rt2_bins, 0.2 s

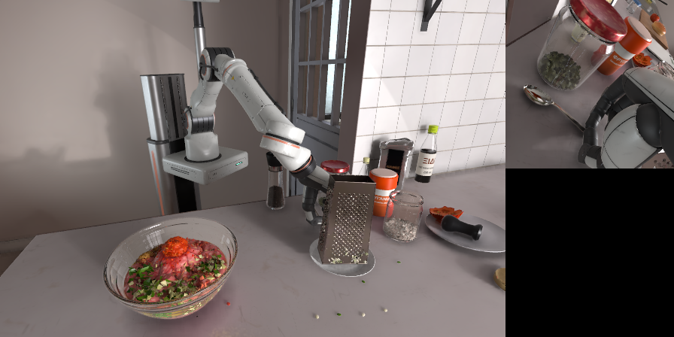R 730 -166 1, 1 -2 -100, 62 79 -1, 0, tips 24 59 153, 27 77 156, 9 63 92, -14 60 81, -31 58 74. Camera 964 -768 408, -58 73 -35, 79 61 -3

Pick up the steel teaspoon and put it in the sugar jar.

0 128 128 126 128 128 128 255 128 128 128 128 128 128 128 128 131 128 127 131 128 128 130
